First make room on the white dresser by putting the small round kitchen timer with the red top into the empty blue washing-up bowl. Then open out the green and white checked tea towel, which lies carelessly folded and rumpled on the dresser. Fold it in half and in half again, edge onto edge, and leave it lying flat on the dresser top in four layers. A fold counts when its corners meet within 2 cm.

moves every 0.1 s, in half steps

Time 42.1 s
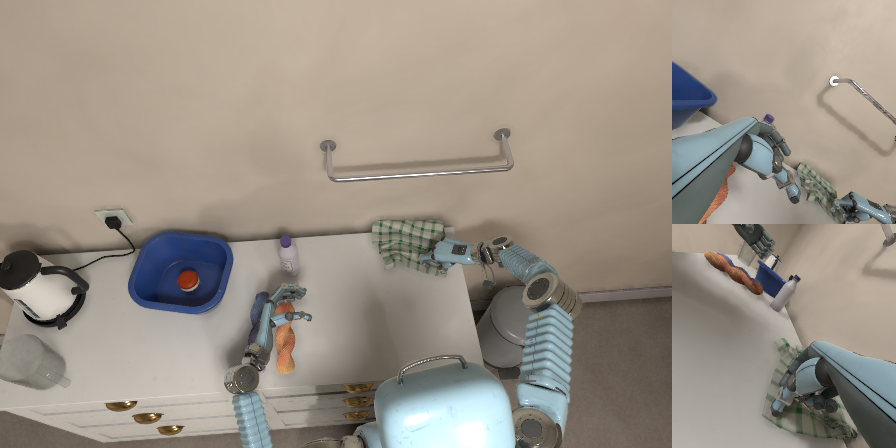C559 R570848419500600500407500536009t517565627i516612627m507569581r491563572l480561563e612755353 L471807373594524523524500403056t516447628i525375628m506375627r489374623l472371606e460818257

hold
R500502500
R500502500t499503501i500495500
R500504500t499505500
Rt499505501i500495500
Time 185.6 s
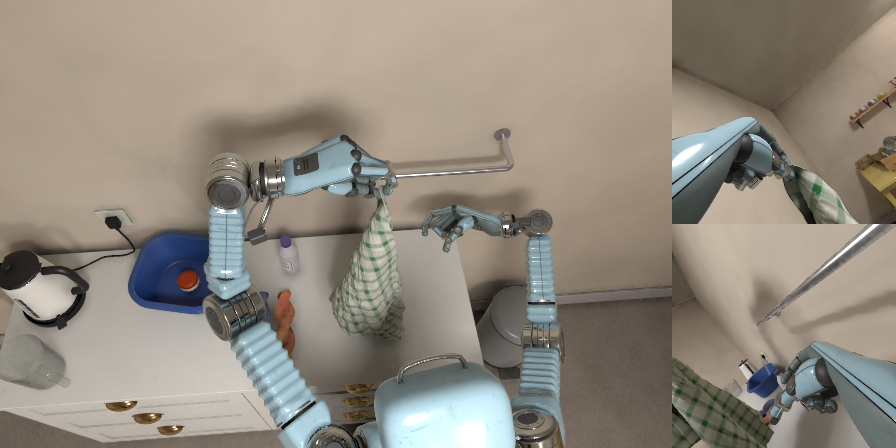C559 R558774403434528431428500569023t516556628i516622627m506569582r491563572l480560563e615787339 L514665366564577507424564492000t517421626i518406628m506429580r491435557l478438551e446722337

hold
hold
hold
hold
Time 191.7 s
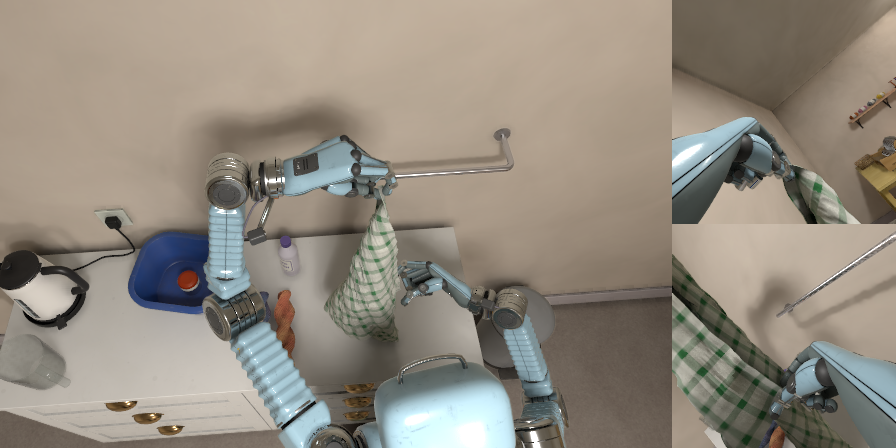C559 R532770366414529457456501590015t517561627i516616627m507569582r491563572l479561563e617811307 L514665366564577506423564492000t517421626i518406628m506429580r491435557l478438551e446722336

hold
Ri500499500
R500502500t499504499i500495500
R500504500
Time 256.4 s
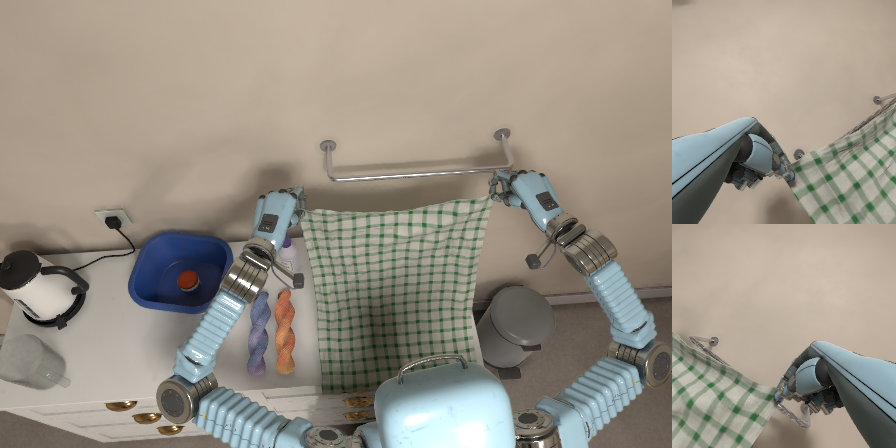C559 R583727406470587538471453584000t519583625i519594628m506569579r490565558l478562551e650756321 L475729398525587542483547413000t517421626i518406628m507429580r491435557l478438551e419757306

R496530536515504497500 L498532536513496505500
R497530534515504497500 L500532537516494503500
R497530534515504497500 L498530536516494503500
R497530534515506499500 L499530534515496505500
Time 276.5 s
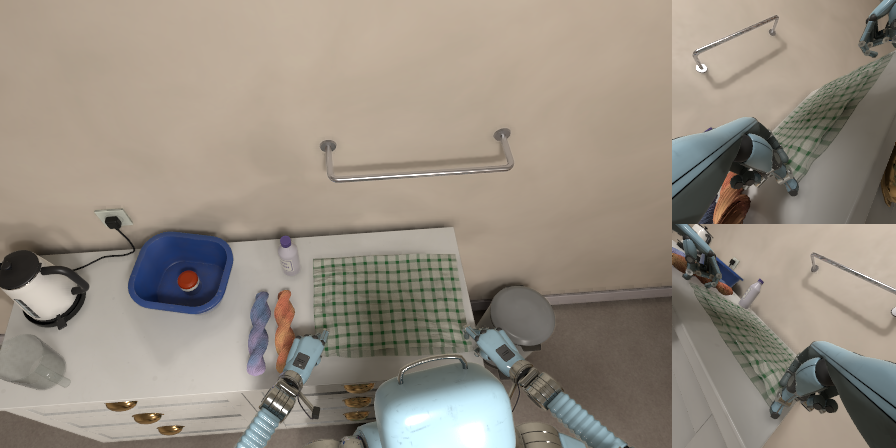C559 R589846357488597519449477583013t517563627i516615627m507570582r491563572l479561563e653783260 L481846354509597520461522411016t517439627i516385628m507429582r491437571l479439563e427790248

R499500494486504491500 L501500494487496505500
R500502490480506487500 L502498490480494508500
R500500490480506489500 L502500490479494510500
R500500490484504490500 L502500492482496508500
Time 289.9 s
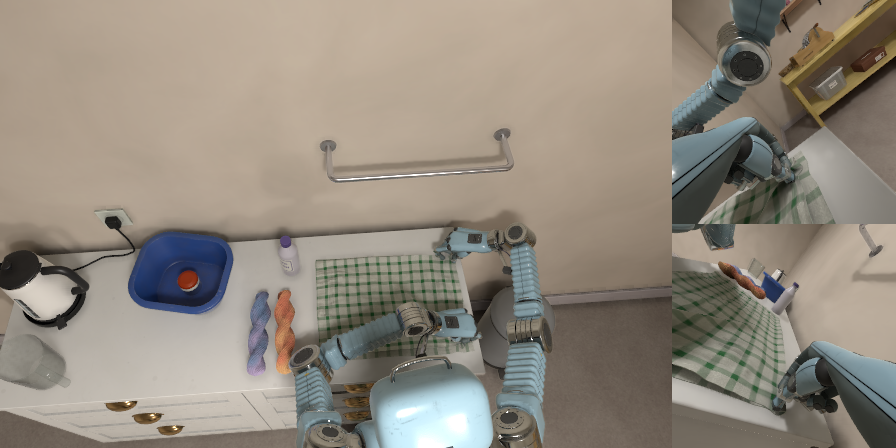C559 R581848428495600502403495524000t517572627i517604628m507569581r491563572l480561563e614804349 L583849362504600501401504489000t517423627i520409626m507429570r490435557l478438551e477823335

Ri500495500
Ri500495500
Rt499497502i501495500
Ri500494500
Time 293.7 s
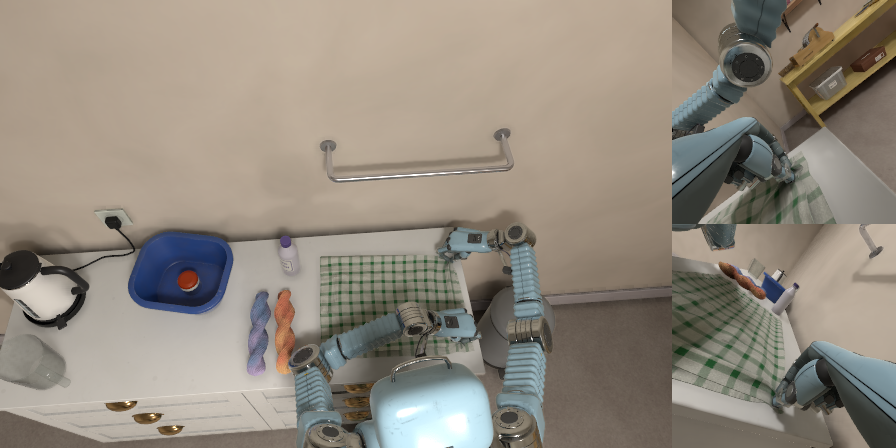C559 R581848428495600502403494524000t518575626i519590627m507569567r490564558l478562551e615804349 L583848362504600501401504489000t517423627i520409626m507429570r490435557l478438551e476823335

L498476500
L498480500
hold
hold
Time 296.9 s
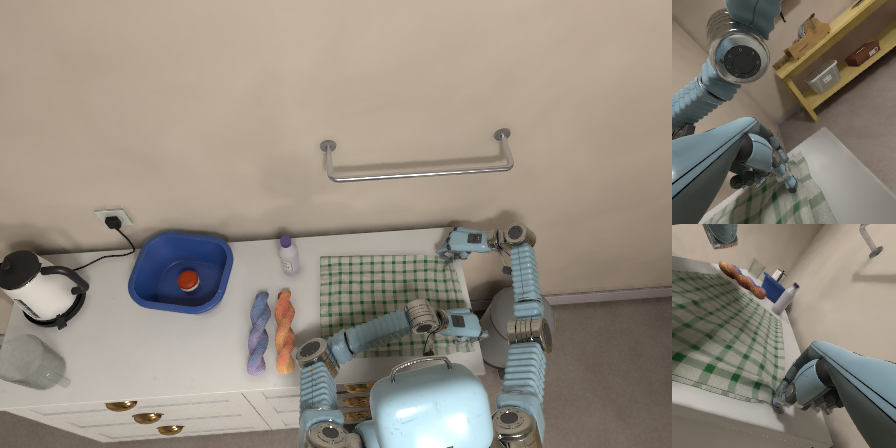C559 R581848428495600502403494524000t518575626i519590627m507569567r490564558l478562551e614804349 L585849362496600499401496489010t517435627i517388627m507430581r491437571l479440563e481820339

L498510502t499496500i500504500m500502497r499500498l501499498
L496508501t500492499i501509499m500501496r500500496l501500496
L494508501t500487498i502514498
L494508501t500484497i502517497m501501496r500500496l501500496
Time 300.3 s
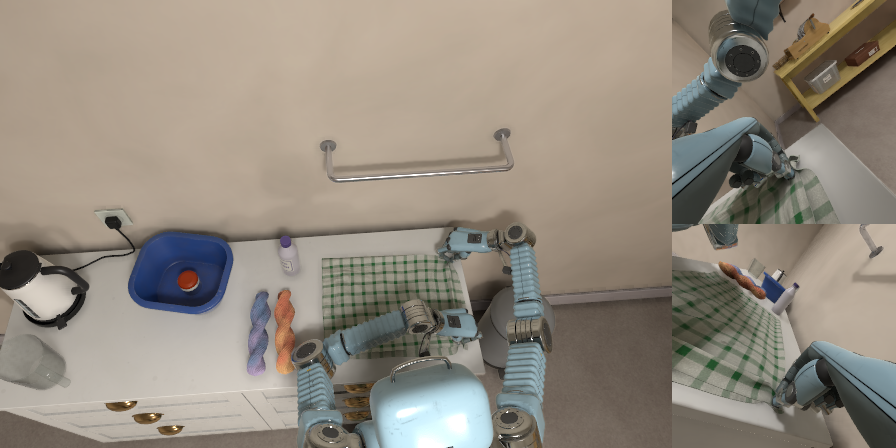C559 R581848428495600502403494524000t518575626i519590627m507569567r490564558l478562551e614804349 L582849362496600499401496489000t518418626i518402626m507429580r491437569l479439560e478820338

Lm500501496r499500496l501500496
Lm500501496r499500496l501500497
R500508498 L498504500i502518494m500501496l501500497
R498498498498502500500 L496494501500500498500r500500496l501500497
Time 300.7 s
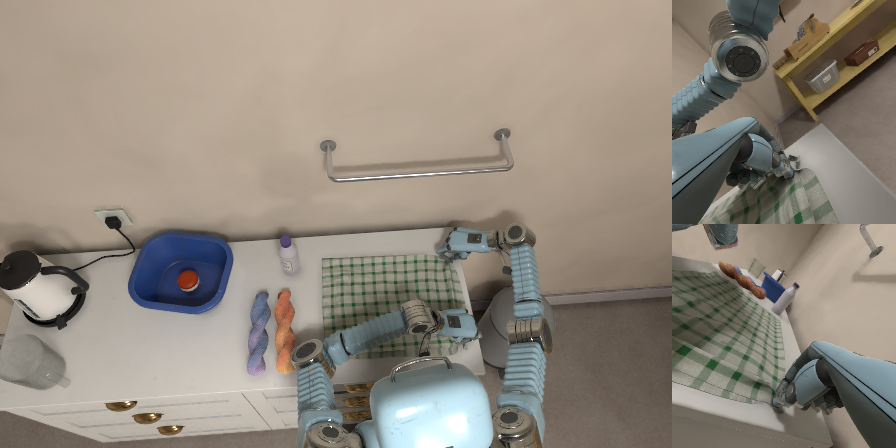C559 R580848428495600502403495524000t518575626i519590627m507569567r490564558l478562551e615804349 L582849362496600499401496489000t518418625i517402626m506428578r491438565l479439557e478820338

R494484499 L492480500501500496500t500485493m501501496r500500496l500500497
R486462499498502500500 L484462499501502494500l500500497
R474446498500504500500 L476450499501502494500r499500497l500500497
R462444498500504500500 L463448500501500494500r499499497l500499497
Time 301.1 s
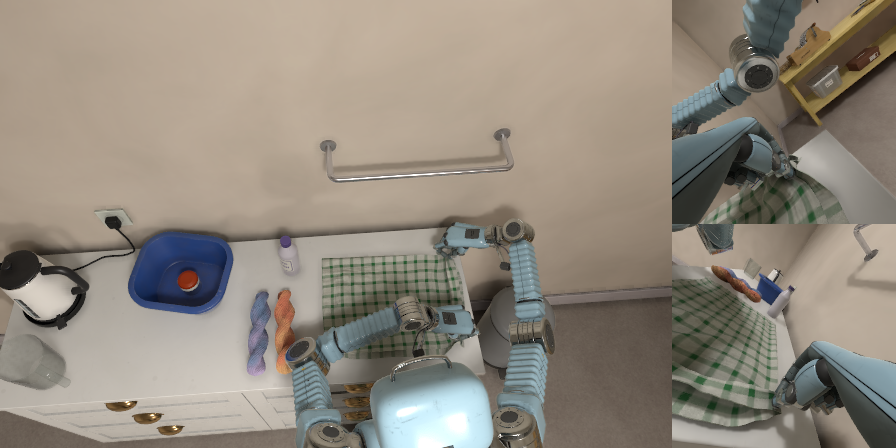C559 R576840427496600501404495527000t518575626i519590627m507569567r490564558l478562551e616805348 L578840362500600501400500490000t518417625i517402626m507429578r491438560l479439553e475819339

R453448498 L453448500499500494500m500501496
R447448499498500500500 L449450497499500496500r500498499
R451450500 L453454498499500496500r500498499
R464462498500502500500 L466464499i503518495m501501496l501500499
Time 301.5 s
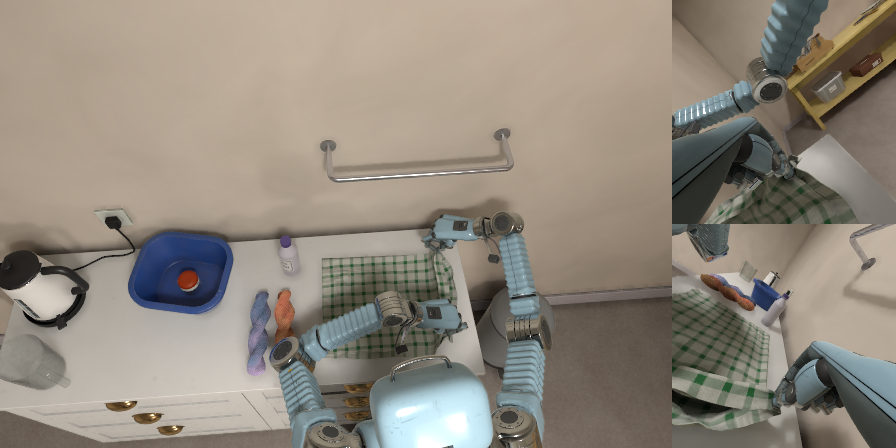C559 R567830427496600500404496527000t518575626i519590627m507569567r490564558l478562551e614803350 L569831362504600501401504490000t518418625i517402626m506429578r491436558l478438551e465816338

R476476499 L478476499500500498500
R490490500500500500500 L490488500
hold
hold
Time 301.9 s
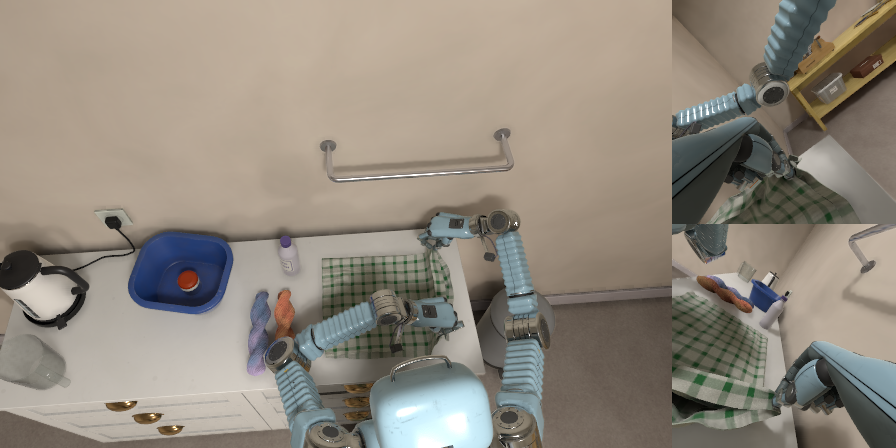C559 R564827427497600500404497528000t518575626i519590627m507569567r490564558l478562551e613803351 L566828362505600501401505490000t518418625i518403626m506429578r491436558l478438551e462814338

hold
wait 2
R498498500
R490492500 L492492498
R478482499500502498500 L480482500
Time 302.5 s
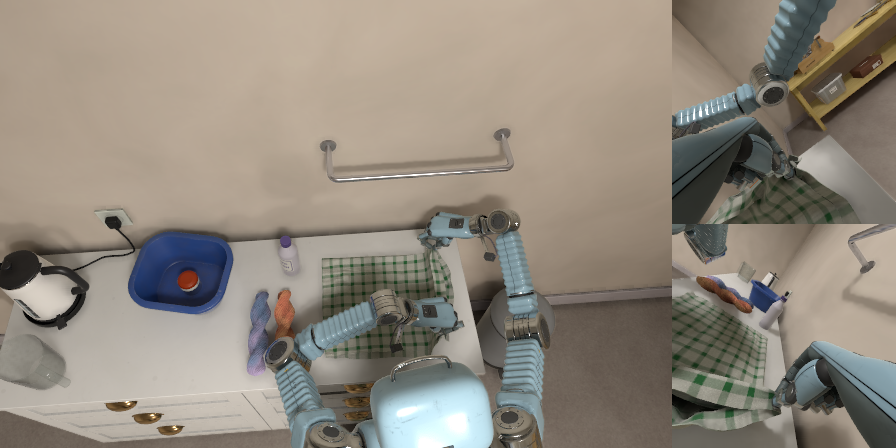C559 R564826427496600500404496528000t518575626i519590627m507569567r490564558l478562551e613802351 L566827362505600501401505490000t518418625i518403626m506429578r491436558l478438551e462814338

R460466497 L461468500500498498500
R445454498498502498500 L447458499501498496500
R436448500498502498500 L439452499499498496500
R434450500500504498500 L436450500499498496500
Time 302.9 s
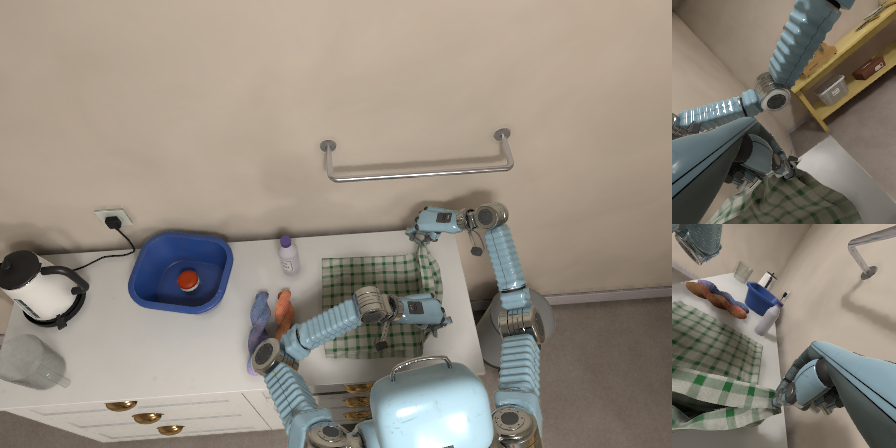C559 R552817427498600500404499529000t518575626i519590627m507569567r490564558l478562551e608799354 L555818362507600501401507488000t518418625i518403626m506429578r491436558l478438551e453810336

R431454499500504498500 L433454500501496496500
R427462498500504498500 L429464497501494494500
R423476497500504498500 L425480496499492494500
R419494497500504500500 L423496497499488494500
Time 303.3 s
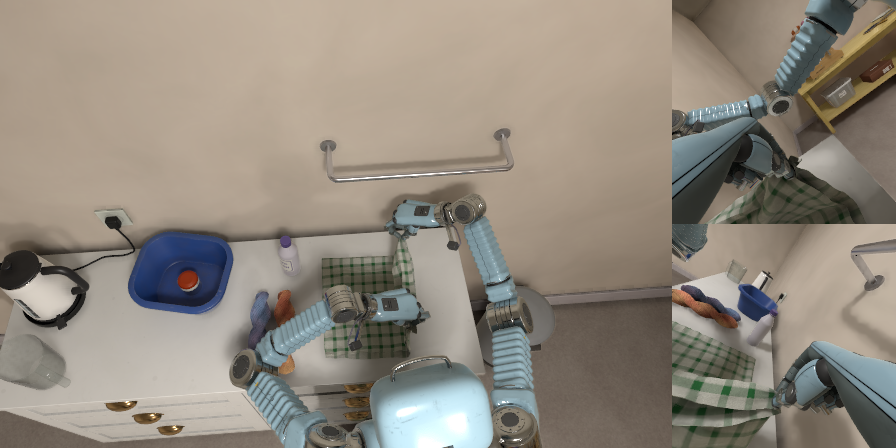C559 R536809427500600499405500532000t518575626i519590627m507569567r490564558l478562551e600795358 L540811361512599503402512484000t518418625i518403626m506429578r491436558l478438551e441808328

R422512499500506502500 L423512497500488492500e447518423
R427526498 L427526496502490492500e455524416
R433538498502504500500 L433538498501492494500e463524418
R437546498502504500500 L439544499501494494500
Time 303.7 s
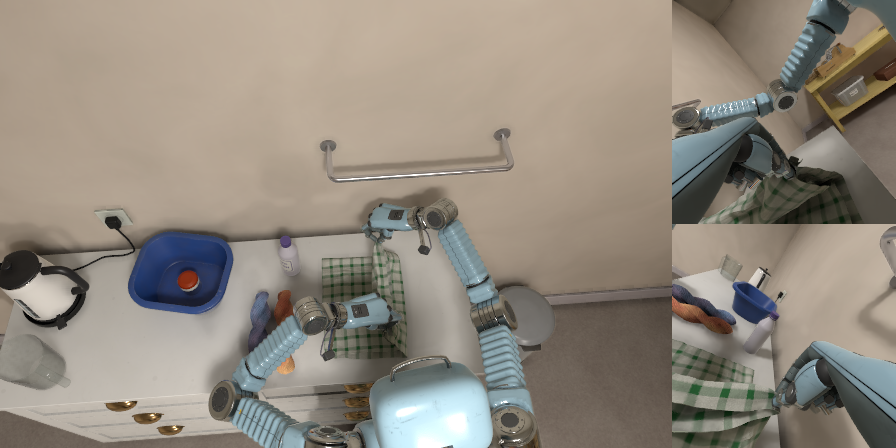C559 R520814427500600499406500535000t518575626i519590627m507569567r490564558l478562551e591798359 L524816361517598505405518476000t518418625i518403626m506429578r491436558l478438551e430812310

R445548498500504500500 L443546500501494496500
R449548499500504500500 L449546499501496496500
R453546498 L455546498501498496500
R457546499 L460544497501500496500
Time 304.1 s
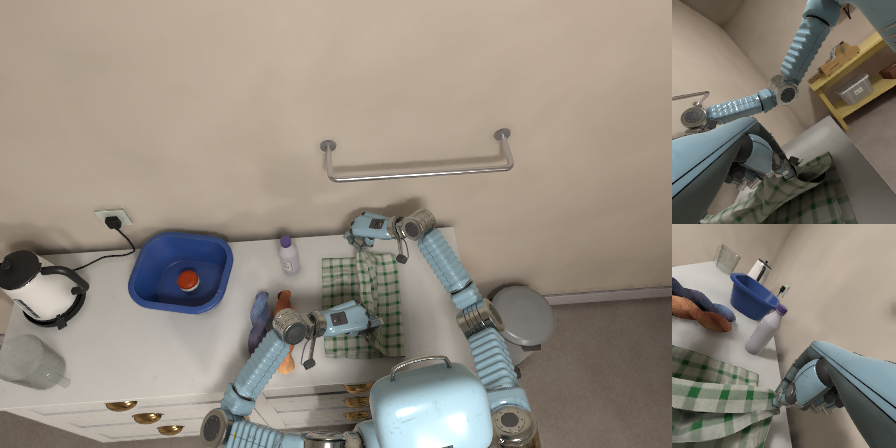C559 R509824427500600499407501538000t518575626i519590627m507569567r490564558l478562551e584802358 L514824361521598506406522474000t518418625i518403626m506429578r491436558l478438551e427816295

R461544500 L460542497501500496500
R464542498 L461542500501500496500
R470534497 L469534499
R480524500 L480524498500500500500
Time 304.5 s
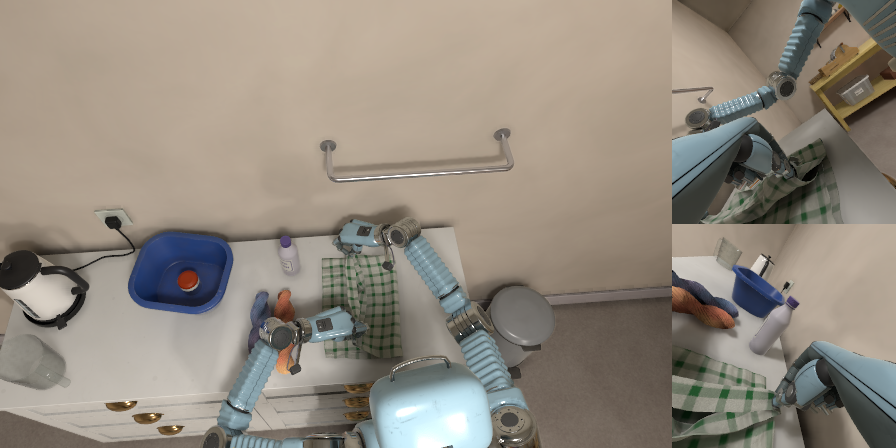C559 R500834427500600499407500538000t518575626i519590627m507569567r490564558l478562551e578804357 L505834360524597507407525474000t518418625i518403626m506429578r491436558l478438551e427819287

R490512500 L490512498500500500500
hold
hold
hold
hold
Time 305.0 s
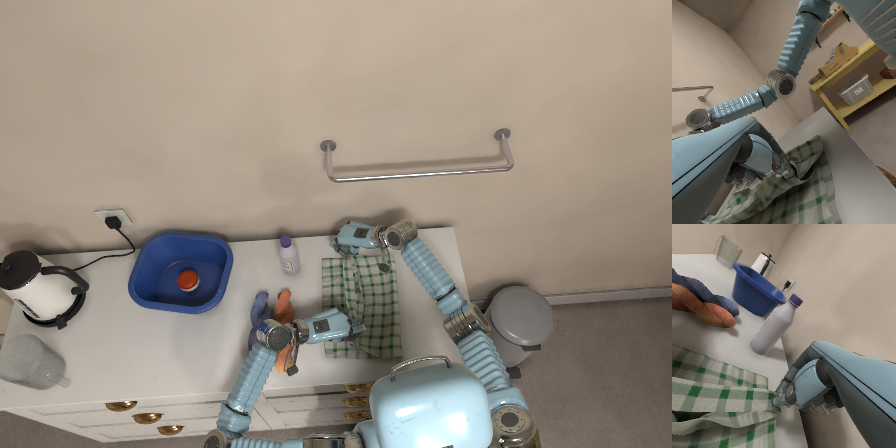C559 R499836427500600499407500538000t518575626i519590627m507569567r490564558l478562551e577804356 L503836360525597507407526474000t518418625i518403626m506429578r491436558l478438551e427820286

R494506499502502502500 L496506499500500502500
R488512499 L492512500499502506500
R482520500502504502500 L486520499498504508500
R479524502501506504500 L482524500498504510500
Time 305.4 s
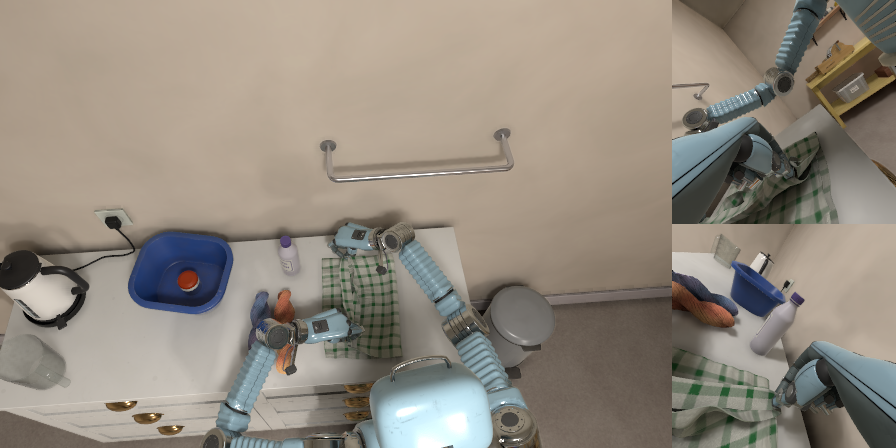C559 R497837427499600500408499539000t518575626i519590627m507569567r490564558l478562551e575806355 L502838360522597506406523475000t518418625i518403626m506429578r491436558l478438551e427819286

R480526500 L482524498498502510500
R482522500 L486520499498502510500
R487518501502500500500 L490518500498500508500
R492514500 L494514501499500506500
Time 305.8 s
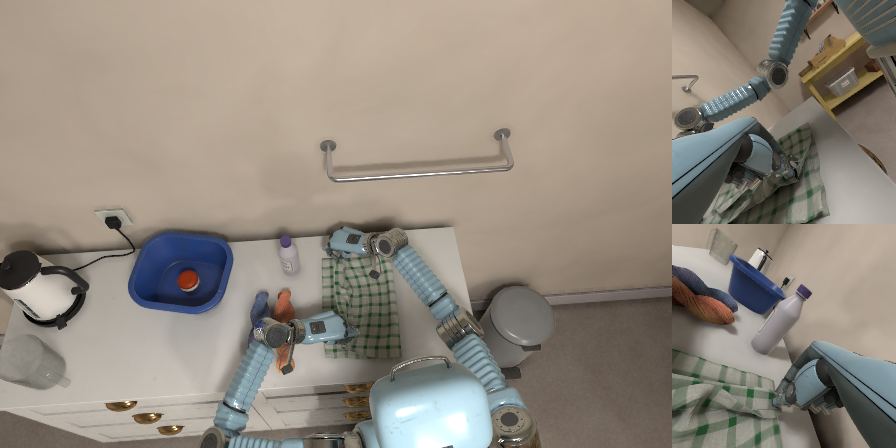C559 R493843427497600500409497541000t518575626i519590627m507569567r490564558l478562551e572807354 L498843360515599504404516476000t518418625i518403626m506429578r491436558l478438551e426818286

R496508499 L496508499
R498502500
hold
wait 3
Rt499514495i503484494m500500501r500500501l501500501 Lt499488495i502514496m501501497r499500501l500500501
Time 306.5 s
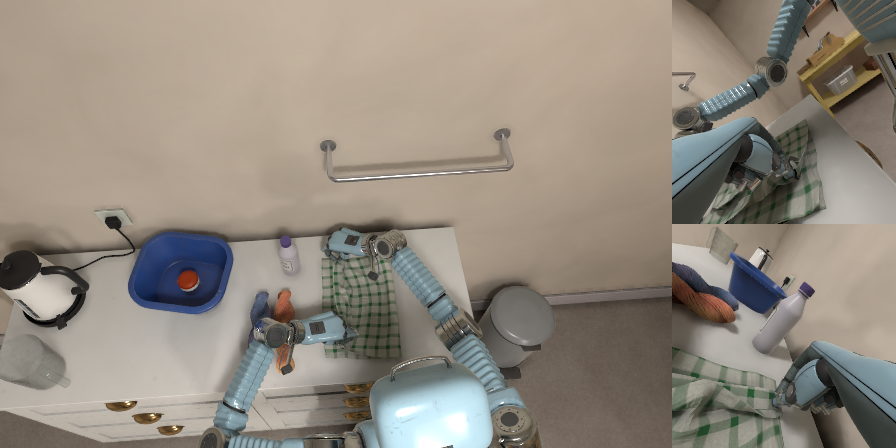C559 R492845427497600501409497541000t518575626i519590627m507569567r490564558l478562551e571807354 L497845360514599504404514476000t518418625i518403626m506429578r491436558l478438551e426818286

Rt498506500i500499499m500500503r500498504l501500502 Lt499498499i501503499m501502499r499499504l501500502
Rt498495502i498517501m500500507r500500507l501499506 Lt498512501i499489501m500501501r500501511l501501506
Rt498492500i498520500m500500508r500499508l502498510 Lt499513501i499484501m500501503l501501506
Rt499495499i498521500m500499508 Lt498513501i498483501r500500505
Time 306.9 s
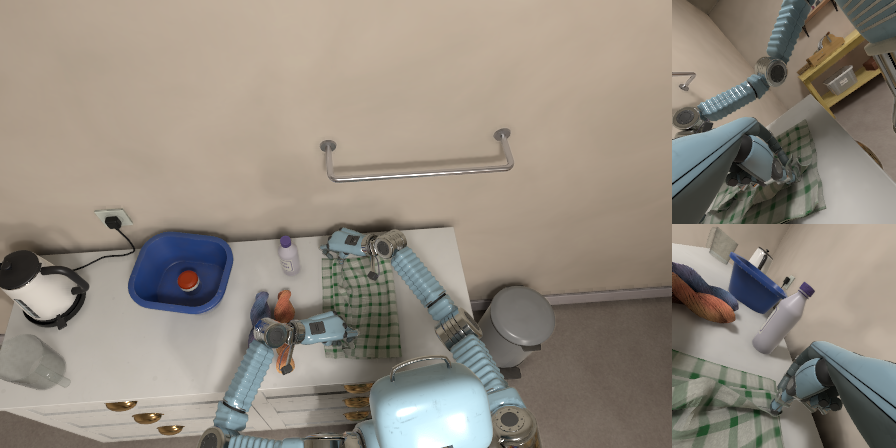C559 R492845427497600501409497541006t518566628i517607628m507571571r490563566l479560559e571807354 L497845360514599504404514476001t518428626i517390627m507431581r490437568l479439557e426818286

Ri499510500r500500503l501500505 Lt498508501i499492500r500500503l501500502
Rt499499499r500500503 Lt498509501i500499500r500500503l501500502
Rm500499505l501500501 Lt499503500l501500502
Rt498499499r500500503l501500501 Lr500500502l500500502
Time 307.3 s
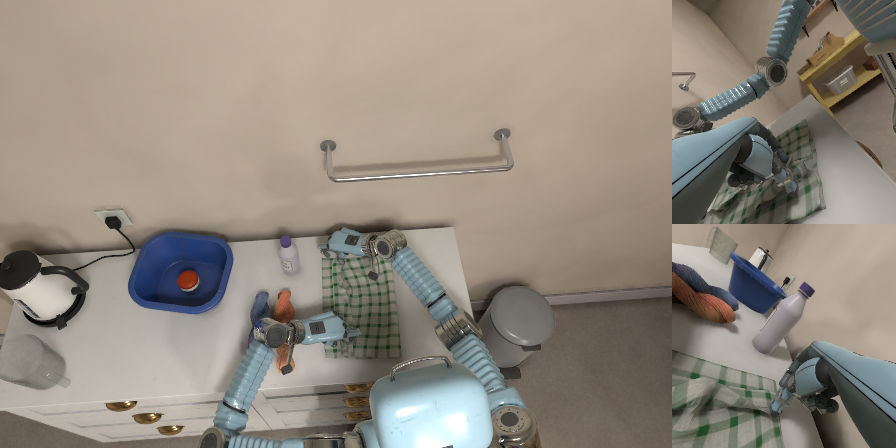C559 R492845427497600501409497541012t518564627i516614628m506571575r490563569l479560562e571807354 L497845360514599504404514476014t516439628i516386627m506430582r491437571l479439560e426818286

Ll500500502
Rr500500502 Ll501500502
hold
Ll501500501
hold
R498500500 L498500500
L496500499
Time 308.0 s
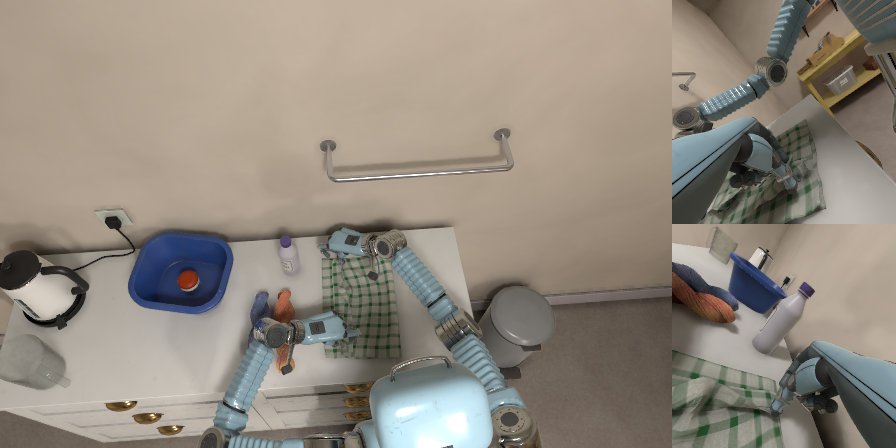C559 R491845427497600501409497541011t517565627i516614628m506571577r491563571l479560563e571807354 L497845360514599504404514476012t517436627i516387627m506429582r491437572l480439562e426818286

R498498500 L494500499
hold
R498500502 L497498497
L497498497
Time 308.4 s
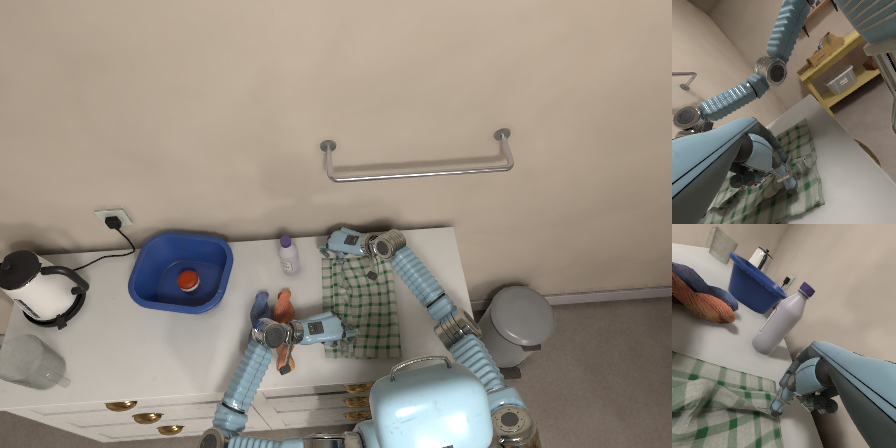C559 R491845427497600501409497541011t517565627i516614628m506571577r491563571l479560563e571807354 L496845360514599504404514476012t517436627i516387627m506429582r491437572l479439562e426817286

L496500499
R498498500 L496500499
hold
hold
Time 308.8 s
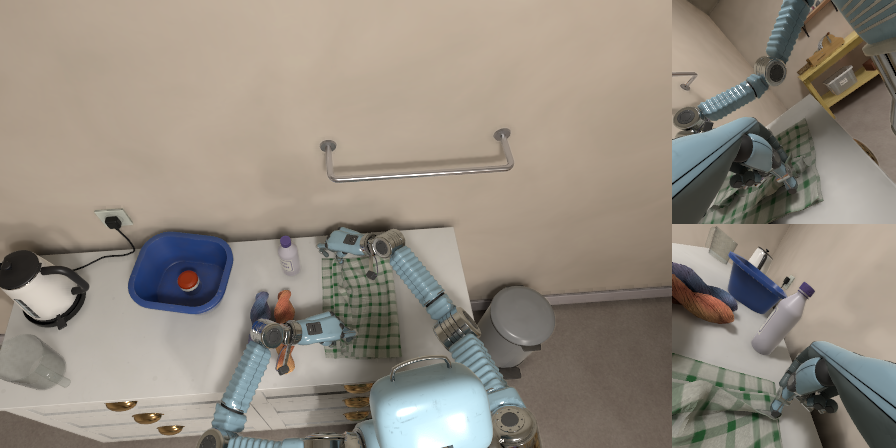C559 R490844427497600501409497541011t517565627i516614628m506571577r491563571l479560563e570806354 L495845360514599504404514476012t517436627i516387627m506429582r491437572l479439562e425817285

L500500500
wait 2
R502492498501502504500
R505484497504504509500
R512476492507506514500
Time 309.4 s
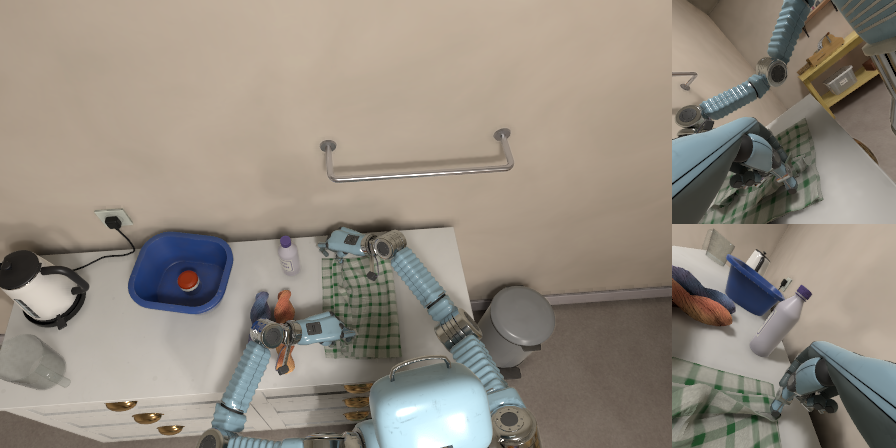C559 R491843427494600502410493542011t517565627i516614628m506571577r491563571l479560563e572809353 L495845360514599504404514476012t517436627i516387627m506429582r491437572l479439562e425817285

R519470486510508519500e554542479
R530478474511512523500e567558464
R538492465511516523500e567570447
R536500465512516521500e557564445
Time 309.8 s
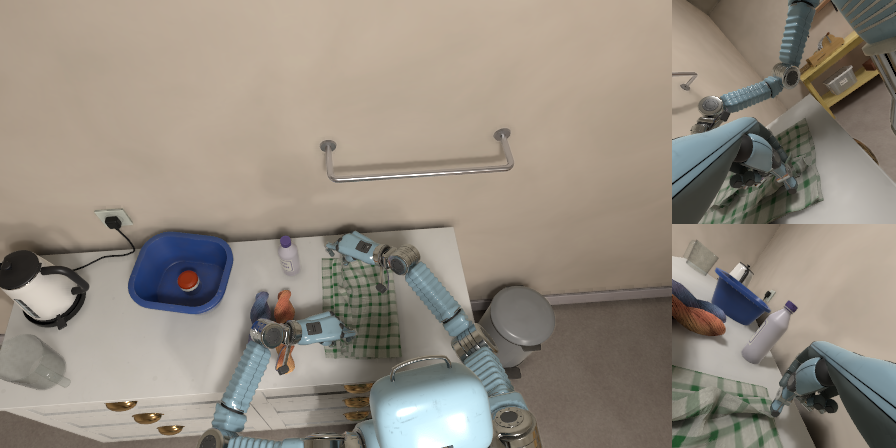C559 R496838423479597512416476549011t517565627i516614628m506571577r491563572l479560563e585821346 L495845360514599504404514476012t517436627i516387627m506429582r491437572l479439562e425817285

R529506471510514519500e544552450
R517518479506508511500e525536462
R505528485e508522475
R492526492500502500500
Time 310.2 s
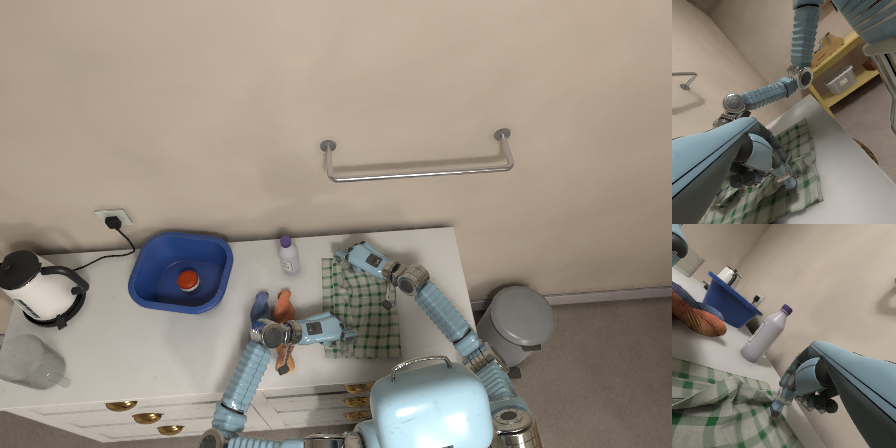C559 R500841418472594519422466553011t517565627i516614628m506571577r491563572l479560563e591829337 L495845360514599504404514476012t517436627i516387627m506429582r491437572l479439562e425817286

R482520498500506500500
R475510501500510500500
R471502502500512500500e470504496
R469500503500514500500e475498501
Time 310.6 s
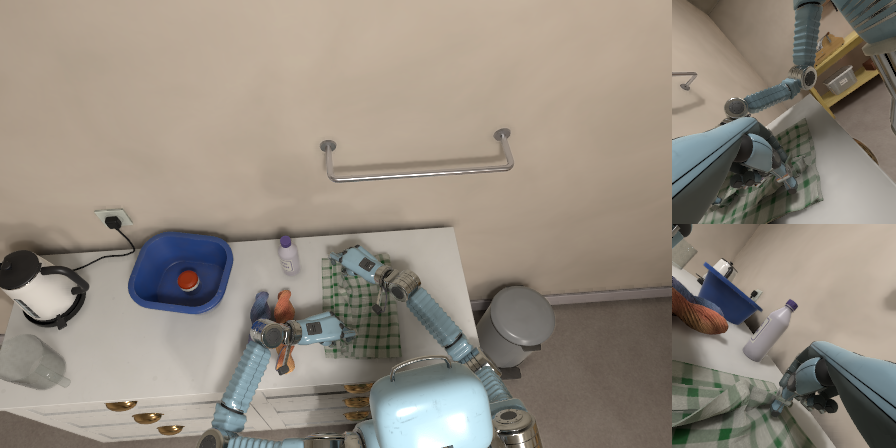C559 R495844418473594520426466558011t517565627i516614628m506571577r491563572l479560563e585831335 L495845360513599504404514476012t517436627i516387627m506429582r491437572l479439562e425817285

R468500505500514500500e477496503
R469500503500514500500e475498503
R469500503500512500500e473498502
R472498506502514500500e467498499
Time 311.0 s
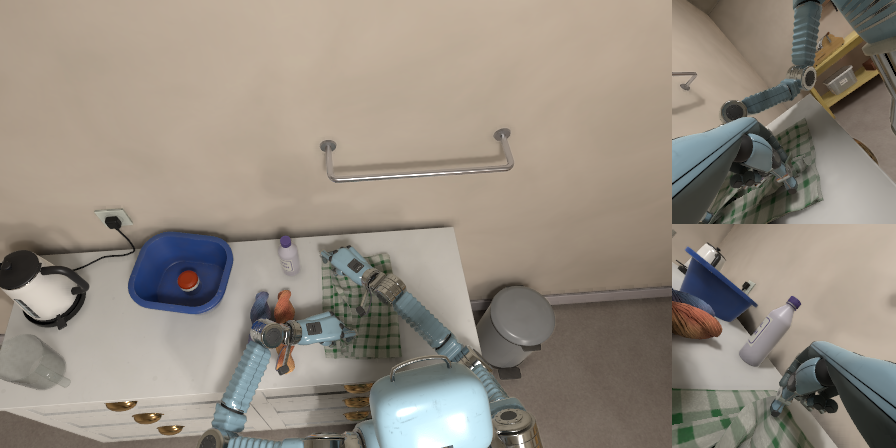C559 R488845419475594523432466565011t517565627i516614628m506571577r491563572l479560563e580830336 L495845360513599504404514476012t517436627i516387627m506429582r491437572l479439562e425817285

R474498509502514500500e464498496 L500498500
R475500513500516500500e462498498
R478500516500518500500e463494500
R485500513500516500500e471494500
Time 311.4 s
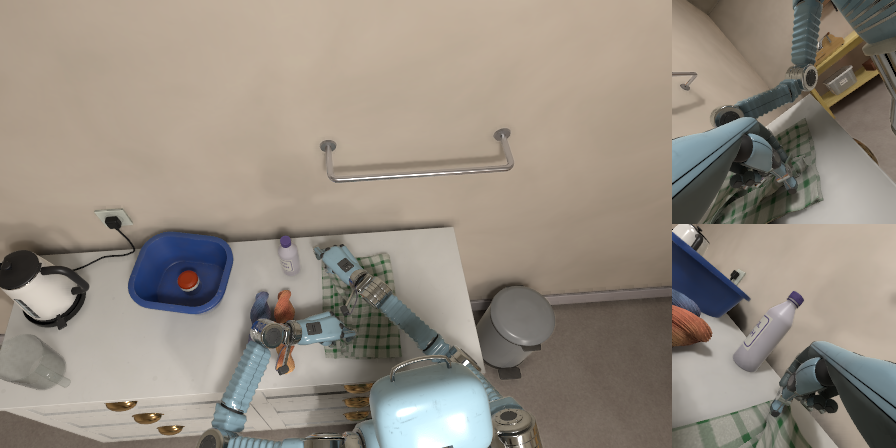C559 R482845422478594526441466573011t517565627i516614628m506571577r491563572l479560563e572829336 L495845360514599504404514476012t517436627i516387627m506429582r491437572l479439562e425817286

R490498508500512500500e479494502
R495500505
hold
hold
